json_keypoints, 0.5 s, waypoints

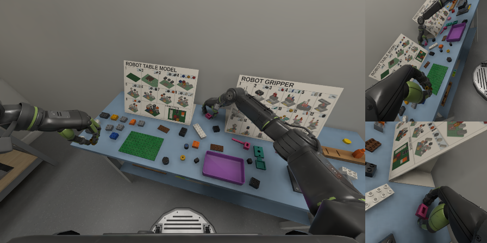R 645 -157 845, 0 0 -100, 76 65 0, 44, tips 15 18 124, 24 76 125, 6 76 125, -10 40 66, -21 39 59. L 335 304 1039, 0 1 -100, -64 77 0, 4, tips 15 -37 124, 23 -55 125, 6 -57 125, -10 -43 57, -21 -41 53. Base. Head 0 49. Camera 101 2 1402, 66 0 -75, 0 -100 0
{"right": {"points": [644.3, -156.5, 965.4, 620.4, -177.7, 845.5, 668.6, -136.4, 845.4], "thumb": [14.9, 17.6, 124.1], "index": [23.5, 76.0, 125.4], "middle": [6.1, 76.1, 125.3], "ring": [-9.7, 40.3, 66.1], "little": [-21.3, 39.0, 59.4]}, "left": {"points": [334.8, 303.4, 1159.1, 327.8, 313.4, 1039.1, 342.8, 295.1, 1039.1], "thumb": [14.8, -37.3, 124.4], "index": [23.3, -55.3, 124.9], "middle": [6.4, -56.6, 125.1], "ring": [-9.8, -42.9, 57.3], "little": [-21.2, -40.8, 52.5]}, "base": [0.0, 0.0, 0.000], "head": [0.000, 0.851]}

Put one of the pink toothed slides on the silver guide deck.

{"right": {"points": [642.8, -155.8, 962.4, 622.5, -175.1, 842.3, 665.7, -138.5, 842.5], "thumb": [14.9, 23.6, 124.1], "index": [23.5, 70.1, 125.3], "middle": [6.1, 70.1, 125.3], "ring": [-9.7, 40.4, 66.1], "little": [-20.7, 39.1, 58.9]}, "left": {"points": [335.0, 303.4, 1159.1, 329.1, 312.0, 1039.1, 341.9, 296.6, 1039.1], "thumb": [15.1, -42.4, 123.1], "index": [22.8, -53.1, 124.1], "middle": [6.2, -53.9, 124.1], "ring": [-9.8, -43.0, 57.0], "little": [-20.8, -40.8, 52.9]}, "base": [0.0, 0.1, 0.000], "head": [-0.002, 0.850]}
